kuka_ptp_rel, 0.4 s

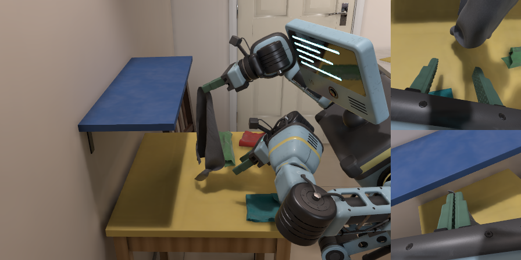R joints 169 9 -84 86 -117 102 -98, 608 -31 342, 86 -22 -46, -25 -97 1, 2. L joints 144 30 -79 129 64 -88 79, 513 36 123, 68 -25 -69, -35 -94 0, 57. Torso joints 175. Base. Camera 563 1013 715, 7 -90 -44, -100 -6 -5

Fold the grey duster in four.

R: PTP_REL {A1 0.85, A2 -2.18, A3 -1.97, A4 -2.48, A5 0.19, A6 1.52, A7 -15.17}
R: GRIP(2.9)
L: PTP_REL {A1 -0.69, A2 1.58, A3 0.26, A4 0.93, A5 0.06, A6 1.55, A7 -1.98}
L: GRIP(54.3)
